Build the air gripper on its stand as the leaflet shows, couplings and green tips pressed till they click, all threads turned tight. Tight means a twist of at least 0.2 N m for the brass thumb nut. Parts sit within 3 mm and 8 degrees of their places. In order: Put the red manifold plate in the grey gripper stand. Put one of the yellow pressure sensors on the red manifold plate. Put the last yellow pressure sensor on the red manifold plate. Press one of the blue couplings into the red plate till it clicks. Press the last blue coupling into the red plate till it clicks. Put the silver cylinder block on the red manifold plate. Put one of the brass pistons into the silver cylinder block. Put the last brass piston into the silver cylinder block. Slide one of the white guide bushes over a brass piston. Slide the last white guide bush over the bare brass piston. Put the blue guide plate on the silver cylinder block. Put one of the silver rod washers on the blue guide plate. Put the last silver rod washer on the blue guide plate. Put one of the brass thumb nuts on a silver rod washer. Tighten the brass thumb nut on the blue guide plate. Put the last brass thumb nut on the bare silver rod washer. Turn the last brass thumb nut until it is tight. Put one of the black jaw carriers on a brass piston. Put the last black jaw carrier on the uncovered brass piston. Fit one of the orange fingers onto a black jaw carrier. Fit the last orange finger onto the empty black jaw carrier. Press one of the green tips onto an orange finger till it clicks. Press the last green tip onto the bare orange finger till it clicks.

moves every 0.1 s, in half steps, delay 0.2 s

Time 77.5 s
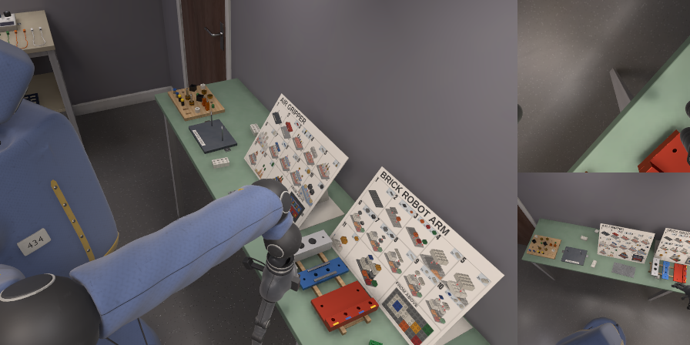C540 R512719384500600500548500588152t500408677i515590678m485590678e436604310

R499498502
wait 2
Re504502501
R499500504e507500501
Re507498501
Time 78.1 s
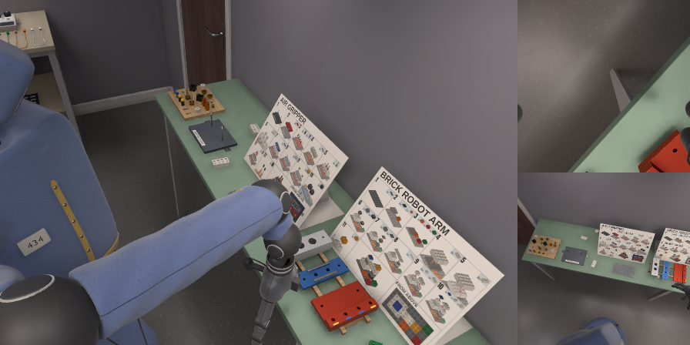C540 R512719384500600500548500588152t500408677i515590678m485590678e436603310

Re507498498
Re507498498
Re507496498
Re508496499
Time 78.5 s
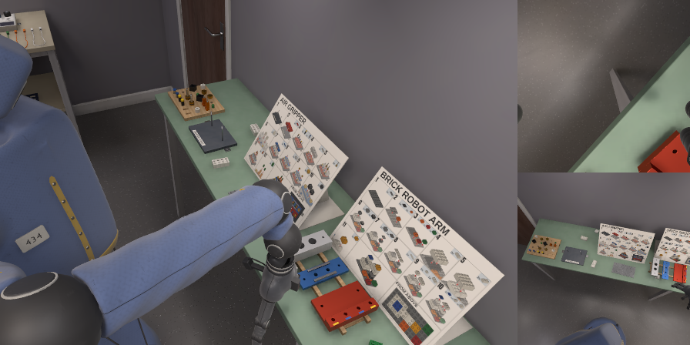C540 R512719384500600500548500588152t500408677i515590678m485590678e437602310

Re510494497
Re510494497
Re510494497
Re510494497
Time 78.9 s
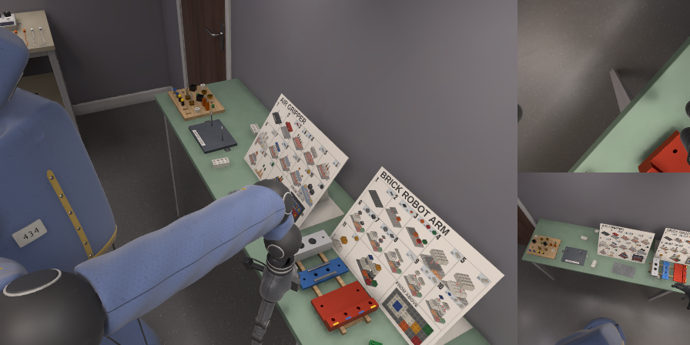C540 R512719384499600500548500588152t500408677i515590678m485590678e439600310

Re511490499
Re511490499
Re511490499
Re511492499
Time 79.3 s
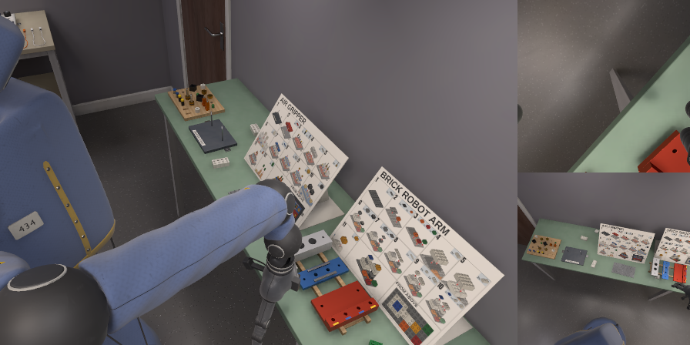C540 R512719384499600500548500588152t500408677i515590678m485590678e441597310

Re511490499
Re511492499
R500498503e511492499
Re511492499
